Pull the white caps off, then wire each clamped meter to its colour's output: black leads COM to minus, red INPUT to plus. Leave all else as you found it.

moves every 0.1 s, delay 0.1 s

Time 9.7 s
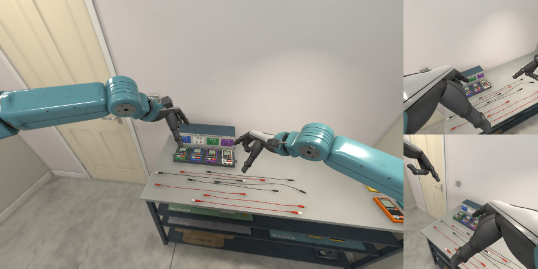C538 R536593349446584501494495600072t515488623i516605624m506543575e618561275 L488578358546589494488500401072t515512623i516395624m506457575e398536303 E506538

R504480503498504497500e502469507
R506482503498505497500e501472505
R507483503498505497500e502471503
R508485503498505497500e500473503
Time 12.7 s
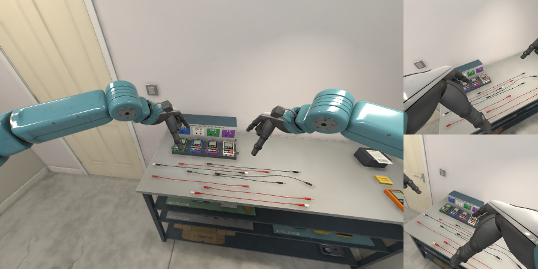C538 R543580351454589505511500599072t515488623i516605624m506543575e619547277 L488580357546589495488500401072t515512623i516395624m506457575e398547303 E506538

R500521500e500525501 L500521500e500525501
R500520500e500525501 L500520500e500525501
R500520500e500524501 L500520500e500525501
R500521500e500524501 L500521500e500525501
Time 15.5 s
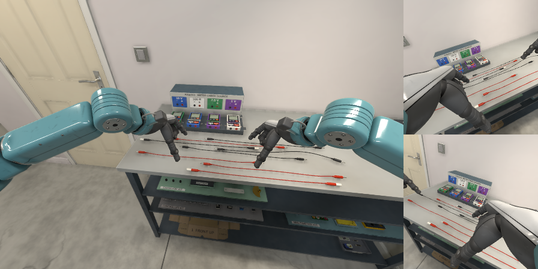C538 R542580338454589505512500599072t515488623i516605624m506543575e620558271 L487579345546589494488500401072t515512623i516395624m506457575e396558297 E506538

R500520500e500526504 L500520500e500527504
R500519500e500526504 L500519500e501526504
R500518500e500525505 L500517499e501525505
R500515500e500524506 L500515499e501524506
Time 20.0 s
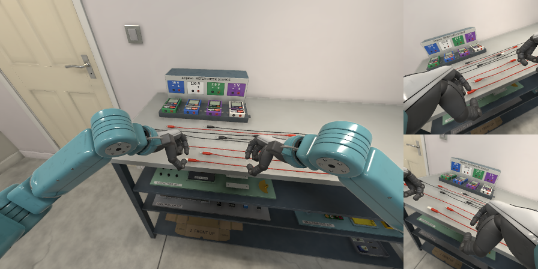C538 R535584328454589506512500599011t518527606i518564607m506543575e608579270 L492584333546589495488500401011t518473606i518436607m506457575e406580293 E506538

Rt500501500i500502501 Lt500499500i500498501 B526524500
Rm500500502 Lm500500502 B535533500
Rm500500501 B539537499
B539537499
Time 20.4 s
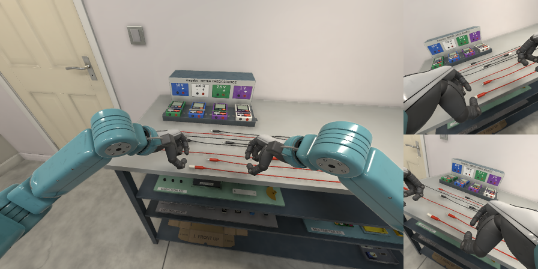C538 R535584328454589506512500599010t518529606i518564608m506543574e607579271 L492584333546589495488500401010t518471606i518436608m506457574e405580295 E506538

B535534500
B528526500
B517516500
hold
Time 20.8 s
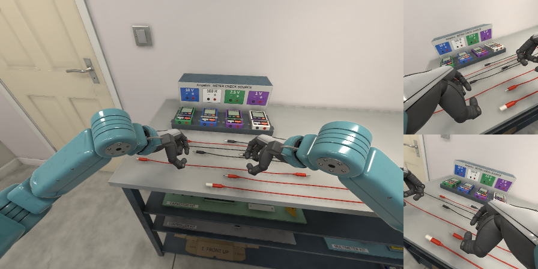C538 R535584328454589505512500599010t518529606i518565608m506543574e609579269 L492584333546589494488500401010t518471606i518435608m506457575e407579292 E506538

hold
hold
hold
hold
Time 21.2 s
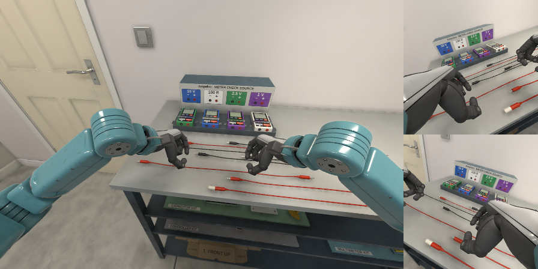C538 R535584328454589506512500599010t518529606i518565608m506543574e608579269 L492584333546589495488500401010t518471606i518435608m506457575e406580292 E506538

hold
R487515493 L515515490
R475529486500501500500 L529529482500501500500
R472532484 L533533479
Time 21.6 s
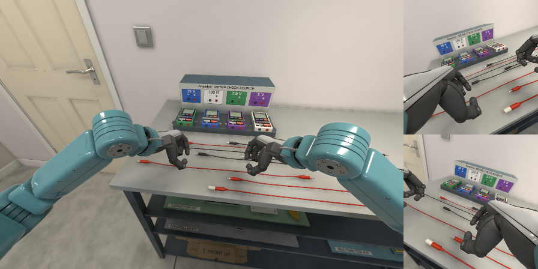C538 R531588326454589505512500599010t518529606i518565608m506543574e606583268 L496588331546589494488500401010t518471606i518435608m506457575e410584292 E506538

R476527487500501500500 L528527482500501500500
R483520491 L520520487500501500500
R490513494 L513512492
R495505497 L506506496
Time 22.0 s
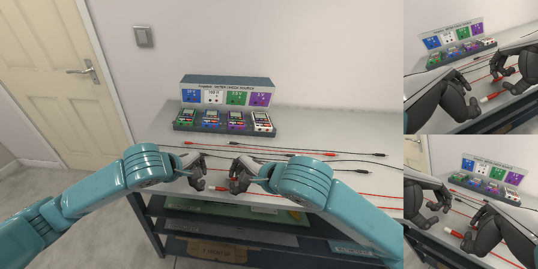C538 R522598322454589506513500599010t518529606i518565608m506543574e601589267 L506598324545589494487500401010t518471606i518435608m506457575e417590290 E506538

hold
R500500500
hold
L500499500
R500500500
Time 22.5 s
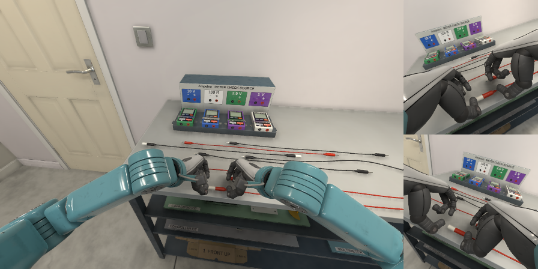C538 R521599321454589506513500599010t518529606i518565608m506543574e601590267 L507599323546589494487500401010t518471606i518435608m506457575e417590290 E506538

R497505500500501500500 L504505499
R491514501 L510514499
R489519501 L511518498
R492517501 L508516498
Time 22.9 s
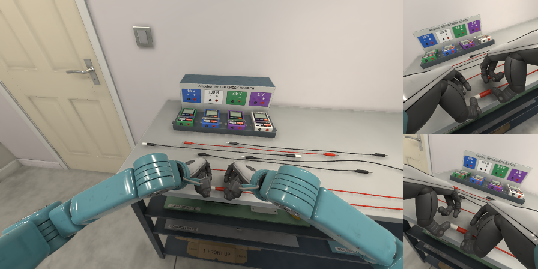C538 R519604322454589506514500599010t518529606i518565608m506543574e598592266 L510604323545589494486500401010t518471606i518435608m506457575e419592289 E506538

R496511500t500504500i500495500 L504511499t500495500i500505500
R498506500 L501506500
Rt500504500i500495500 L500503500i500505500
R500502500t500503500i501495500 Li501505500
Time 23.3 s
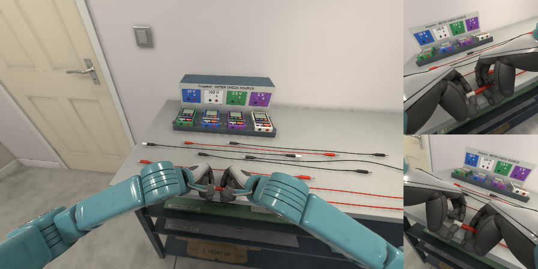C538 R517607322454589507514500599004t518533606i518560608m506543574e597594265 L511607323546589494486500401004t518467606i518440608m506457575e419594288 E506538

L500502500
R501503500i501495500 Lt500499500i501505500
Rt500499500i500498499 Lt500502500i499500500
R500503500t500505497i501494496m500500498 L500502500500500500500t500497498i500504497m500500498
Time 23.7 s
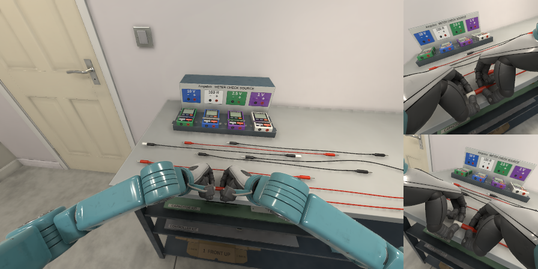C538 R518607322454589507514499599001t518534606i519557608m506543574e598594265 L511607323546589494487500401001t518466606i519443608m506457575e419594288 E506538

Rt501511494i502490493m500500497 Lt501491495i502509494m500500497
Rt501513493i502489493m500500497 L500502500t502486493i503512493
Rt501513494i502488494m500500497 Lt501488494m500500497
R500502500i501487493m500500497 Lt501487494i502512494m500500497
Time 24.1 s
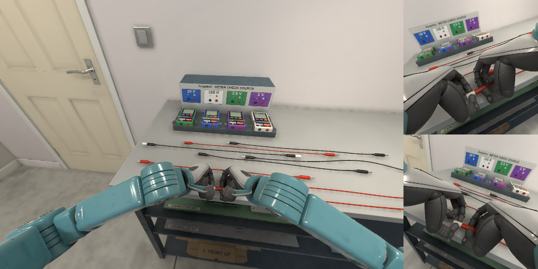C538 R518607322454589507514500599000t519535605i521556607m506543571e598594265 L511607323546589494486500401000t518465605i519444606m506457572e419594287 E506538

Rm500500497 Lm500500497
Rt501513494m500500497 Lm500500497
L499502501t501487493i502513493m500500497
R501503500m500500497 L495502501
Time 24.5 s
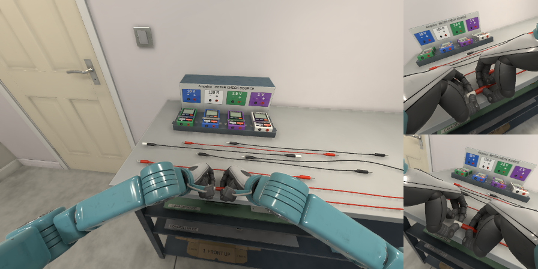C538 R517607322454589507514499599000t518535605i519556607m506543567e598594265 L511607323546589494487500401000t519465606i520444607m506457568e419594287 E506538

R502502500 L490502502m500500497
Rt501513493m500500497 L485501503
L482499504
L483495507m500499498e483491500
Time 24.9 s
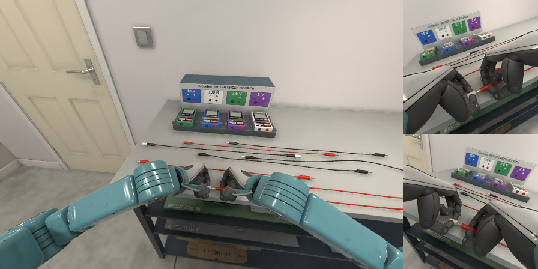C538 R518607322454589507514500599000t518535606i519555607m506543564e598594265 L506607324546589494486500401000t519464606i519445608m507456565e415593286 E506538

Rm500501499 L483489512t500488494i502511493
L481485519t500493497i501507496m500499498
L477485527t500495498i501505497
L472490537
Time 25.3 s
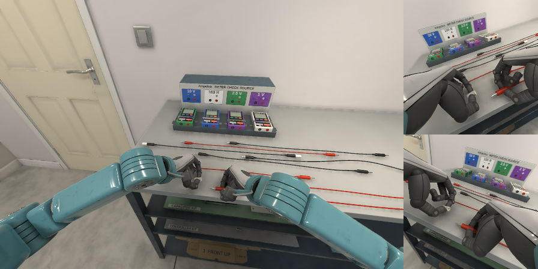C538 R518607322454589507514500599000t518535606i519555607m506544563e598594265 L498601331546589494486500401000t518464606i519445608m507455563e408587288 E506538

Rt501510495i502490495 L469496546
Rt500504498i500497498 L466499551
R501501500t500499500i500501500 L465500553t501494497i501506496
Rt500498500 L465499553t501493496i501507495
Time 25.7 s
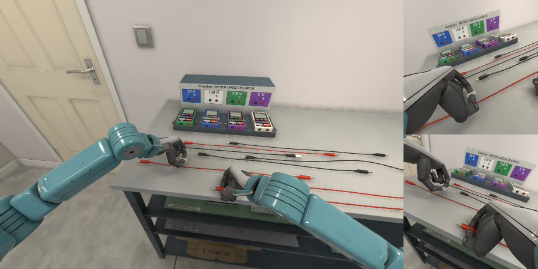C538 R518607322454589507514500599000t518535606i519556607m506544563e598594265 L484600352546589494486500401000t518464606i519445608m507455563e403581289 E506538

Rt500498501i500502500 L466500553t501491495i501509494
Rt500497501i500502500 L466500553t501490495i501510494
R501499500t500494501i499508500m500500502 L466501552500500500500t501488494i502511493
R503488501t499493501i499508500m500499506e503492506 L468504548t502487493i503512492
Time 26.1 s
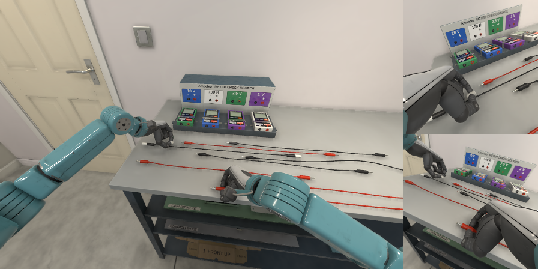C538 R518606322454589506514500599008t518530606i518561607m506544564e598593265 L468600377546588493486499401000t518464606i520445608m507455563e406576294 E506538

R507474503t499494500m500498507 L472507542
R515464506500499500500t499500500i499502501m500499507 L479512531t502486492i501514491
R523462508m500500505 L486516521
R530460511499498500500i500499500m500501504 L493515511
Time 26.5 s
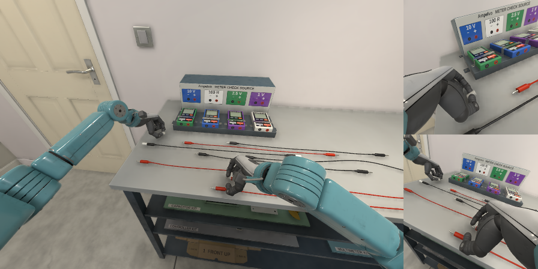C538 R524594324454589506513500599011t518528607i517565608m506543572e602586269 L461604388546588493486499401000t518464606i519445608m507455563e413572300 E506538

R533461512499498500500 L497510504
R522474508t500501500 L499505501t501487493i502513492
R508491503 Lt501489495i502511494
Lt501488494i502512493
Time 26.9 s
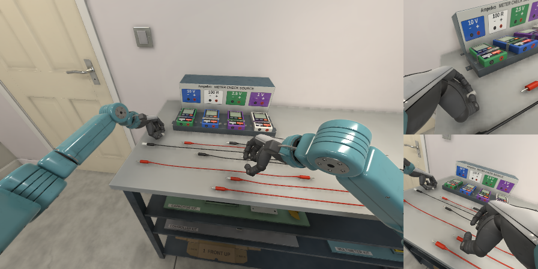C538 R533583327454589505511501599010t517529607i518565607m506544574e607580271 L460606390546589494486500401000t518464606i519445608m507455563e414572300 E506538

Lt501486493i502513492
Lt502486492i503514491
hold
hold
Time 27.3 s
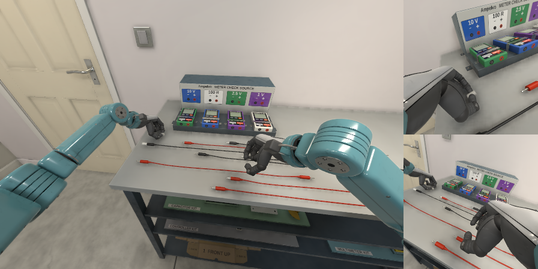C538 R533583327454589505511501599010t517529607i518565607m506544574e607580270 L460606390546589494486500401000t518464606i519445608m507455563e414572300 E506538

R500501501
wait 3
R499499500 Lt500493496i501507496
R499498500501499500500 L500502499t501500500i500501500
R499498501 Lt500501500i500499500
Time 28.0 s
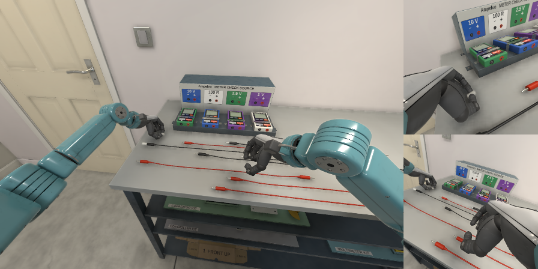C538 R533583327454589505511501599010t517529607i518565607m506544574e607580271 L460606390546589494486500401000t518464606i519445608m507455563e414572300 E506538

Lt500502500i500498500
L500501500t500503501i500498500
L500499499t500503500i500497500
L503488495t499506501i499491500m500501504
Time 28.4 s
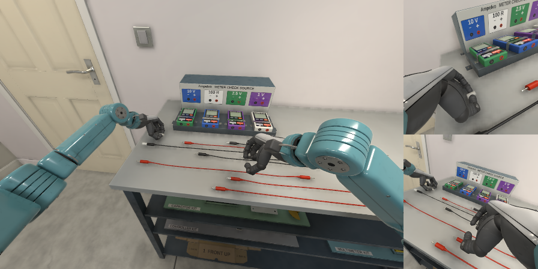C538 R533582327454589505511500599010t517529607i518565607m506544574e607580271 L460607390546589494486500401003t519467606i519443608m507455563e413572300 E506538

L506477489m500502507
L513474476t499502500i499495500m500502508e480498491
L520478463m500500506e476502486
L525483453500499500500m500499505e477505483
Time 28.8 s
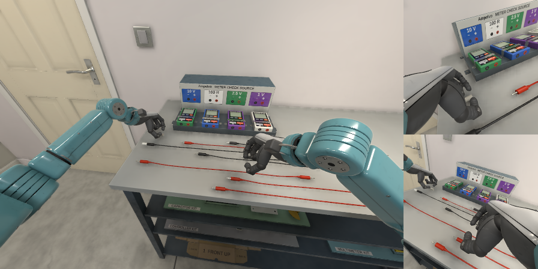C538 R533582327454589505511500599010t517529607i518565607m506544574e607580271 L464598382546589494486500401011t518472607i518435608m507458570e406572296 E506538

L528483448
R500500499 L529484445
L529485445499500499500
L529485445
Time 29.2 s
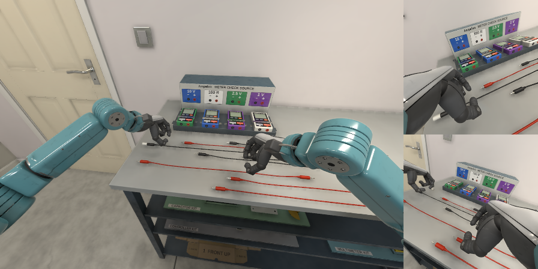C538 R533582327454589505511500599010t517529607i518565607m506544574e607580270 L475591361546589495488501401010t518471606i518435608m507456574e400574291 E506538

L529484445499499500500m500500501
L530484445
L528485449
L517490468
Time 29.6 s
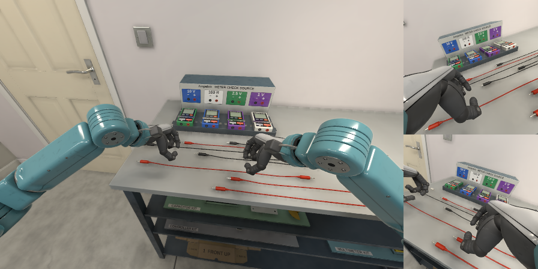C538 R533582327454589505511500599010t517529607i518565607m506544574e607580271 L487585337546589495489500401010t518471606i518435608m507457574e401576291 E506538

hold
L501500499
hold
hold
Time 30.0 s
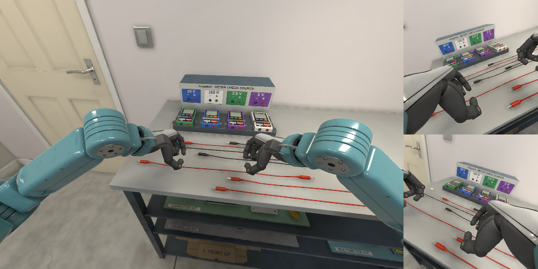C538 R533582327454589505511500599010t517529607i518565607m506544574e607580271 L490583332546589495489500401010t518471606i518435608m507457574e403576292 E506538

hold
L500500501
R501499500
hold
hold
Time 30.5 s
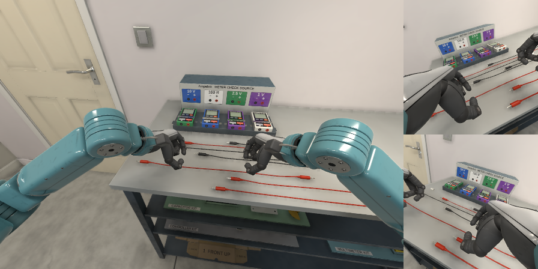C538 R533582327454589505511500599010t517529607i518565607m506544574e607579270 L490583332546589495489500401010t518471606i518435608m507457574e403576292 E506538

hold
B503502500
B512508500
R499501501 B525517500
B536525500
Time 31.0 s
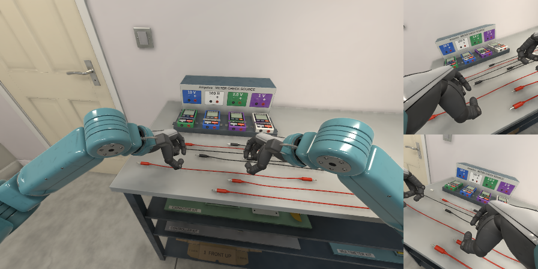C538 R533582328454589505511499599010t517529607i518565607m506544574e606580271 L490583332546589495489500401010t518471606i518435608m507457574e402576293 E506538

B543530500
B545531500
B542529500
B534524501
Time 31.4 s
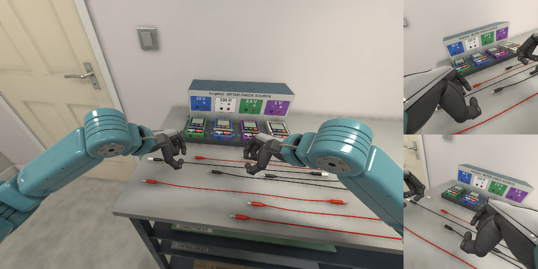C538 R533582327454589505511500599010t517529607i518565607m506544574e607579270 L490583332546589494489500401010t518471606i518435608m507457574e403576292 E506538

B523517501
B511508500
hold
hold
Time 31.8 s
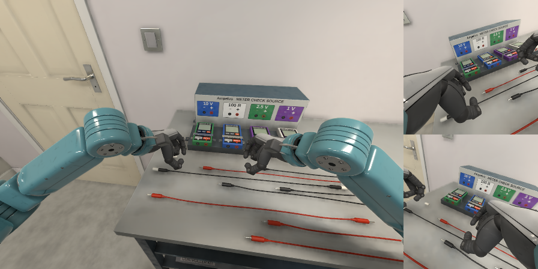C538 R533582327454589505511500599010t517529607i518565607m506544574e607579270 L490583332546589494489500401010t518471606i518435608m507457574e403576292 E506538

hold
hold
hold
hold
R477507505 L488506504
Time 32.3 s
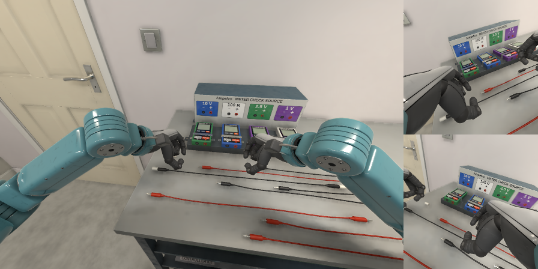C538 R533582327454589505511500599010t517529607i518565607m506544574e607580270 L490583332546589495489500401010t518471606i518435608m507457574e403576292 E506538

R453514510500501500500 L476513508
R441516512 L469517510500501500500
R442516512 L470516510
R444516512500501500500 L472515510
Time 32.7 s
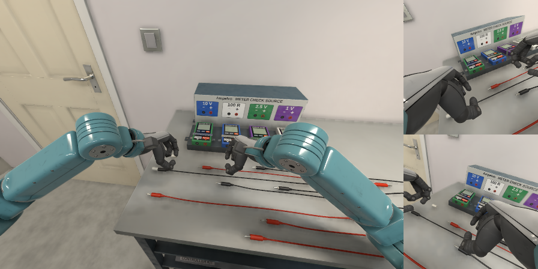C538 R514588331454589505511500599010t517529607i518565607m506544574e589584280 L480588335546589494488500401010t518471606i518435608m507457574e393576284 E506538

R444516512e453502515 L471515510
R443516512501501500500e454500512 L470515510500501500500
R445516511501501501500e454500509 L472515509
R451514510e458499506 L475514508
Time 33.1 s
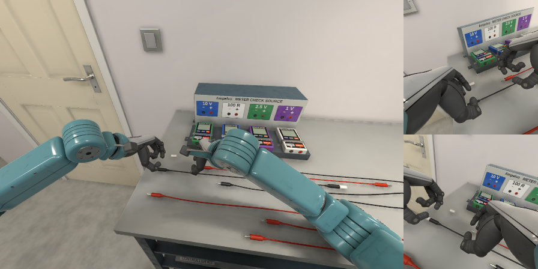C538 R491595337455589506512500599010t517529607i518565607m506544574e569584286 L468595340546589494487500401010t518471606i518435608m507457574e385574276 E506538

R460512509e465497503 L479512507
R472508506500501500500e476495503 L486508505
R483505504e487494503 L492504503
R493503502e496496502 L496502501
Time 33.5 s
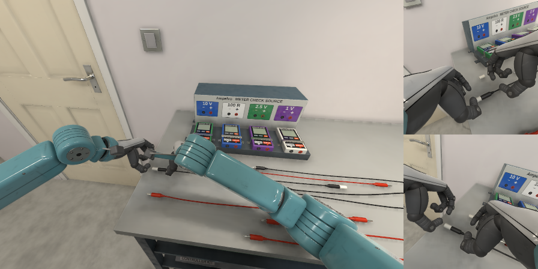C538 R475599340455589506513500599010t517529607i518565607m506544574e558582287 L460599342546589494487500401010t518471606i518435608m507457574e382572273 E506538

R498501501
R500500500 L500500500
hold
R499501500 L501502500
